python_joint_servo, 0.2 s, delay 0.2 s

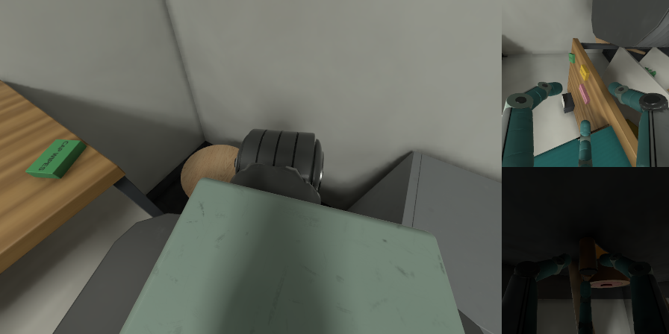R joints -8 30 -56 40 -27 -42 109, 120 -498 50, 27 -51 -81, 95 2 31, 50, tips 0 -33 146, 28 16 147, -29 17 146. L joints 95 86 -60 128 -56 68 162, 331 211 902, 23 -88 -42, -58 22 -78, 79, tips 0 48 147, 41 -23 146, -41 -24 147. Torso joints 22. Base. Head -75 54. Camera 41 -69 1047, 15 -56 -81, -96 -27 0
right.servo_j([-0.148, 0.515, -0.975, 0.699, -0.470, -0.735, 1.910])
right.gripper.move(0.050)
right.move_thumb(0.000, -0.033, 0.146)
right.move_index(0.028, 0.016, 0.147)
right.move_middle(-0.029, 0.017, 0.146)
left.servo_j([1.665, 1.495, -1.052, 2.229, -0.972, 1.190, 2.836])
left.gripper.move(0.079)
left.move_thumb(0.000, 0.048, 0.147)
left.move_index(0.041, -0.023, 0.146)
left.move_middle(-0.041, -0.024, 0.147)
torso.move(0.022)
base.move(0.000, 0.000, 0.000)
head.move(-1.301, 0.951)

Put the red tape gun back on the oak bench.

right.servo_j([-0.120, 0.530, -1.006, 0.657, -0.454, -0.609, 1.872])
right.move_thumb(0.000, -0.032, 0.146)
right.move_index(0.028, 0.017, 0.146)
right.move_middle(-0.028, 0.017, 0.146)
left.gripper.move(0.080)
left.move_middle(-0.041, -0.023, 0.147)
head.move(-1.300, 0.951)
